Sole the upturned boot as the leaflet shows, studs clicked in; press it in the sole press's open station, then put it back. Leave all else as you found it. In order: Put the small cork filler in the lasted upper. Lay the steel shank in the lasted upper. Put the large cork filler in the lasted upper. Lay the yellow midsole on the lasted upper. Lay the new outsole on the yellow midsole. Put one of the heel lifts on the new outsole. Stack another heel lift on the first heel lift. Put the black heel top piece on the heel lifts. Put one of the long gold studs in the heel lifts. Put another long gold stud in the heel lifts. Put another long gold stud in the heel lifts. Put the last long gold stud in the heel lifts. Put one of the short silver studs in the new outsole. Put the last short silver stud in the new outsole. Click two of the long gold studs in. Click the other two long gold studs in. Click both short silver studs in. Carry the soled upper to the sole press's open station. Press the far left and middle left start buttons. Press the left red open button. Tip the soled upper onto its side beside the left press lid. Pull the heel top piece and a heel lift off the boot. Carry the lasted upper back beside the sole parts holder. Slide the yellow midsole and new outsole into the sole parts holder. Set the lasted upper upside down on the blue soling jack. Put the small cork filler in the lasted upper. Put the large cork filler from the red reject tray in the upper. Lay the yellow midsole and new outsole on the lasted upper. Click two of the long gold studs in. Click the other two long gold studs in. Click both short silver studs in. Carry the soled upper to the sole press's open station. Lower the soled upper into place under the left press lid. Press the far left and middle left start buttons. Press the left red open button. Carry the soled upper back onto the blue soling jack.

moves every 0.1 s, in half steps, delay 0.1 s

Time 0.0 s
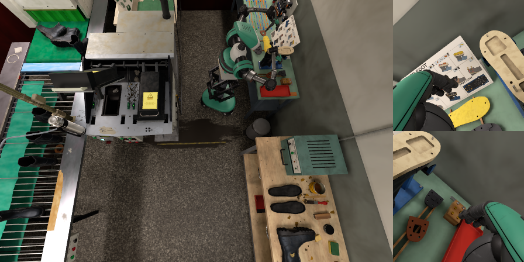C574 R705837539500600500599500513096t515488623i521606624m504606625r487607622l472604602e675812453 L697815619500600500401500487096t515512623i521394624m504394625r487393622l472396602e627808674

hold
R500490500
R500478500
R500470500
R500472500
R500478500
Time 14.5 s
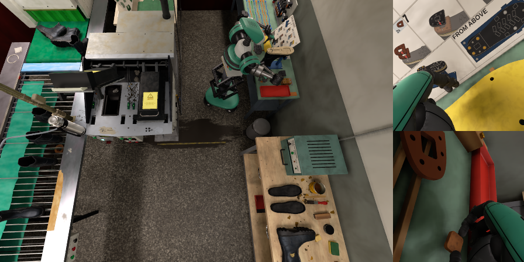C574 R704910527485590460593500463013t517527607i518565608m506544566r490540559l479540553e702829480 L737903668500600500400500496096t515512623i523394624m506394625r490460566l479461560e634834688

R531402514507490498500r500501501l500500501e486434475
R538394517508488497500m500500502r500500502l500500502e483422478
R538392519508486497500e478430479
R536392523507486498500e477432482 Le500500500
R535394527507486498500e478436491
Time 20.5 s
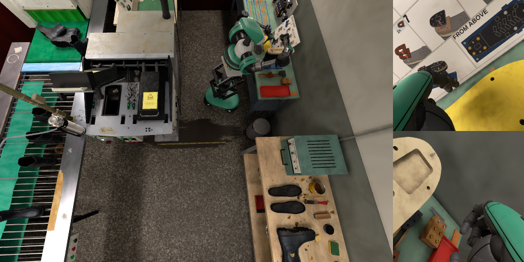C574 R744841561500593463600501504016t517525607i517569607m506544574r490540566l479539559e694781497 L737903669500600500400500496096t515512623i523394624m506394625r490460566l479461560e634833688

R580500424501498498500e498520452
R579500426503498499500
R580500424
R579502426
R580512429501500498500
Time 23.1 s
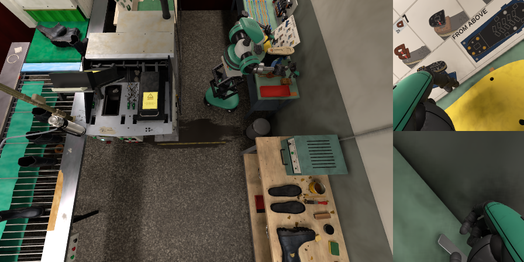C574 R798907541503595469600499506016t517525607i517569607m506544574r490540566l479539559e709828507 L737903668500600500400500496096t515512623i523394624m506394625r490460566l479461560e634833688

R504516501499502502500
R506530500499504502500
R504538501
R502530501
R500520500
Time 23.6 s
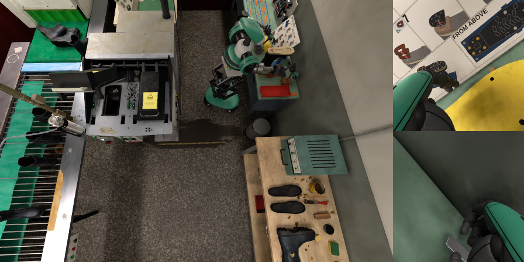C574 R799913542501595469600500504016t517525607i517569607m506544574r490540566l479539559e709832511 L737903669500600500400500496096t515512623i523394624m506394625r490460566l479461560e634833688

hold
hold
Rt501503500i500498501
Rt501505500i501496501
Ri501495501
Ri500495500
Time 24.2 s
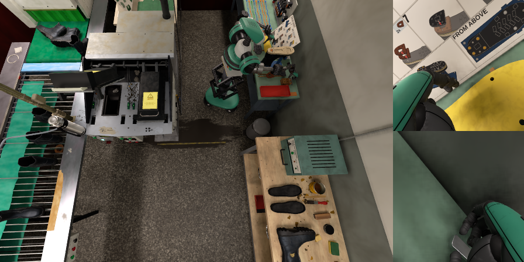C574 R799915542501595469600500504013t517527607i517568608m506544574r490540566l479539559e709834512 L737903669500600500400500496096t515512623i523394624m506394625r490460566l479461560e634833688

Ri500495500
Rt500501500i500495500
Rt500502500i501495500
Ri500499500
Rt500501499i500498499m500500499r500500499
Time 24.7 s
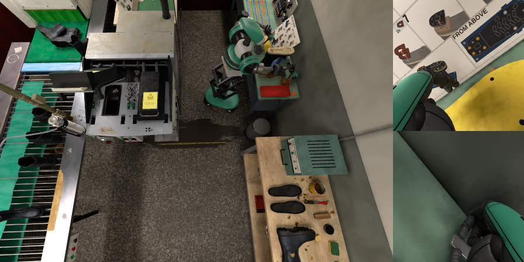C574 R799915542501595469600500504007t518530607i518561608m506544574r490540566l479539559e709834512 L737903668500600500400500496096t515512623i523394624m506394625r490460566l479461560e634833688

Rt500503498i500497498m500500497r500500497l500500498
Ri501496498l501500497
Rt501504498i501495498m500500497r500500497
Rt500502499i500496499m500500497r500500497l501501498
Rm500500497l500501498
Rt500501499m500500497r500501498
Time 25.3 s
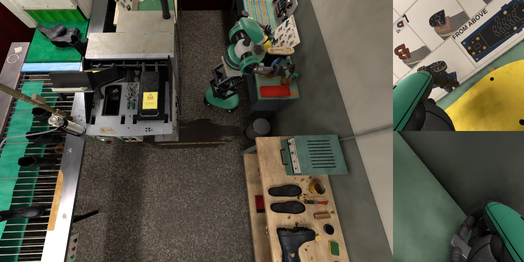C574 R799915542501595469600500504005t518532606i518560608m506544570r490540562l479540556e709834512 L737903668500600500400500496096t515512623i523394624m506394625r490460566l479461560e634833688

R499500502
R499500514
R500500528
R500500537
R500498537
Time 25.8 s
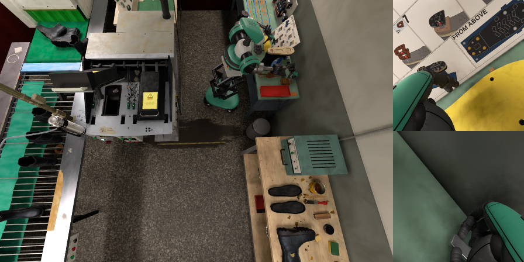C574 R799915545501595469600500504005t518531606i518560608m506544567r491541561l479540555e708835514 L737903668500600500400500496096t515512623i523394624m506394625r490460566l479461560e634833688

R499498536
R498498532i501497498m500500501
R498498521t500501500i500499500m500500501
Rt500499500i500501500m500500499
Rt500498500m500500499
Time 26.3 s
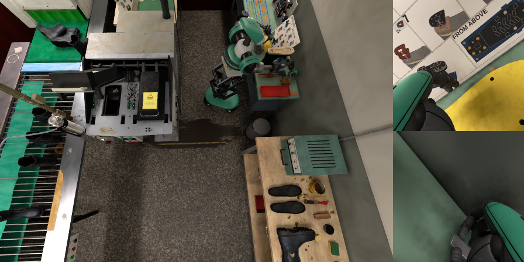C574 R799915553501595469600500504006t518531607i518561609m506544568r491541561l479540555e707838522 L737903669500600500400500496096t515512623i523394624m506394625r490460566l479461560e634833688

R501500498t500497500i500502500
Rt500497500i500503500
Rt499495500i499507499m500500501r500500501l500500501
Ri499507499m500500504r500500502l500500502
Rm500500505r500499504l500500503
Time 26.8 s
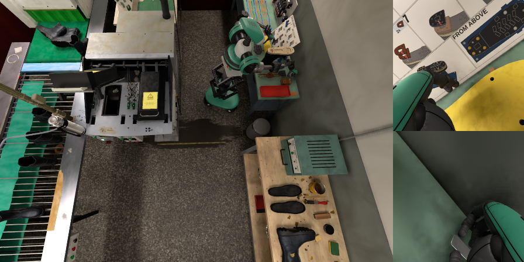C574 R799915553501595469600500504014t518526607i517566608m506544567r491541561l479540555e707838522 L737903668500600500400500496096t515512623i523394624m506394625r490460566l479461560e634833688

Rm500500505l500500502
Rl500500502
Ri500499500m500500502r499500502
hold
Rm500500501l500499501
hold
R499496497
R500486483
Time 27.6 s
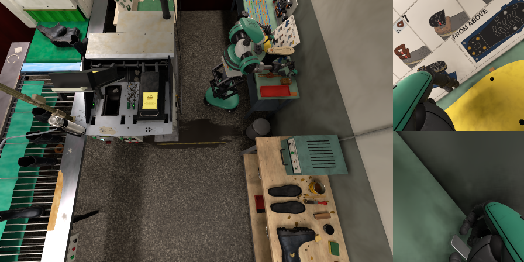C574 R799915553501595469600500504017t517524607i517569608m506543574r490540566l478539559e707838522 L737903668500600500400500496096t515512623i523394624m506394625r490460566l479461560e634833688

R501476466
R501478453
R500488452
R500496468
hold
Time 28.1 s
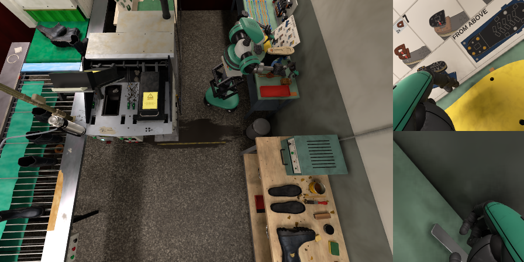C574 R799911544501595469600500504017t517524607i517569608m506543574r490540566l478539559e709833512 L737903668500600500400500496096t515512623i523394624m506394625r490460566l479461560e634833688

hold
hold
hold
R498516499501504498500
R498528499501508498500t500503500i500497500
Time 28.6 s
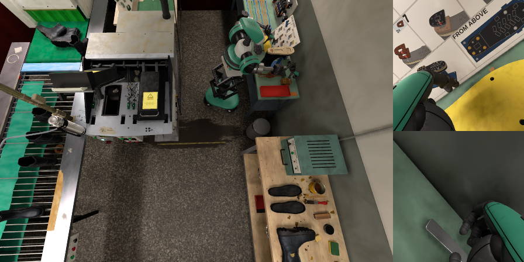C574 R799911543501595469600500504017t517524607i517569608m506543574r490540566l478539559e709833511 L737903669500600500400500496096t515512623i523394624m506394625r490460566l479461560e634833688

R497526501t501505500i501495500
Ri501495500
Rt500503500i500495500
Rt500502500i501495500
Rt500502500i501495500
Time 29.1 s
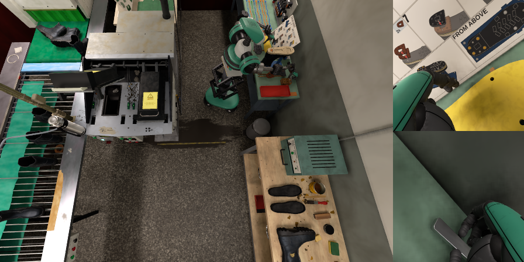C574 R799915543501595469600499501009t518529607i518563608m506543574r490540566l478539559e708836513 L737903669500600500400500496096t515512623i523394624m506394625r490460566l479461560e634833688

Rt500503500i501495500
Rt500500499i500499499
Rt500502498i500498498m500500497r500501498l501500498
Rr500500497
Rt500504498i500496499m500500497l501501497
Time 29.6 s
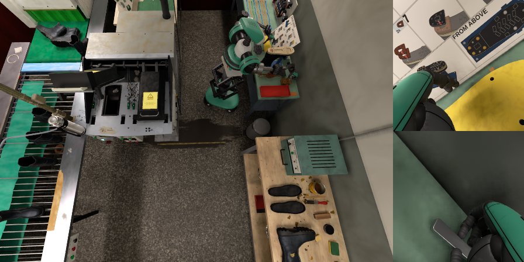C574 R799915543501595469600499501006t518530606i518560607m506544573r490540565l479539558e708836513 L737903668500600500400500496096t515512623i523394624m506394625r490460566l479461560e634833688

Rt500502499m500500497r500500497
Rt500501500i500497500m500500497r500500497l500500498
Rm500500497l500500498
Rr500501498
R500498500
R500486500
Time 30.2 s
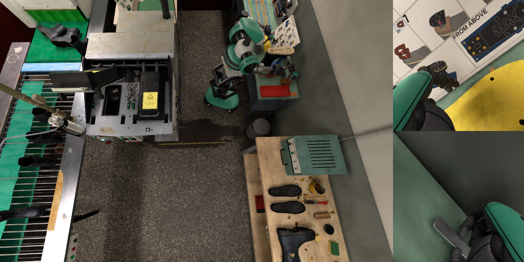C574 R799915543501595469600499501006t518531607i518560608m507544568r490540561l478540555e708836513 L737903669500600500400500496096t515512623i523394624m506394625r490460566l479461560e634833688

R501470498502500501500
R501448498506500500500
R498432499511496500500
R490416498509486499500
R484406496504474500500
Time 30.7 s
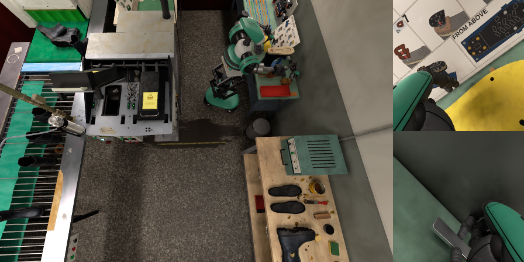C574 R799906543501596473600499502006t518531607i518560608m507544567r490541560l478540554e709830507 L737903668500600500400500496096t515512623i523394624m506394625r490460566l479461560e634833688

R479402494500466500500e486438426
R476402495500462500500e484440433
R475404497497460501500i501497498
R478404496497458501500t500503499i501495498
R476404495498458499500t500503498m500501499r500501499
